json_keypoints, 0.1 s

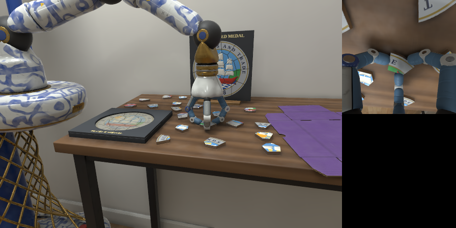R 649 45 -2, 0 -1 -100, 93 -38 0, 34, tips 0 -25 131, 22 12 131, -21 12 131. Base. Camera 738 -608 246, -27 91 -30, 96 27 -5
{"arm": {"points": [649.2, 46.2, 118.1, 623.9, 54.6, -2.0, 673.8, 34.4, -1.9], "thumb": [0.0, -25.3, 131.3], "index": [21.8, 12.2, 131.1], "middle": [-21.3, 12.0, 131.5]}, "base": [0.0, 0.0, 0.000]}

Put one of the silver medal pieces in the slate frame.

{"arm": {"points": [649.1, 46.3, 115.9, 630.5, 51.9, -4.1, 666.5, 37.3, -4.1], "thumb": [0.0, -20.1, 129.2], "index": [13.4, 8.5, 127.8], "middle": [-13.2, 7.6, 127.3]}, "base": [0.0, -0.1, 0.000]}
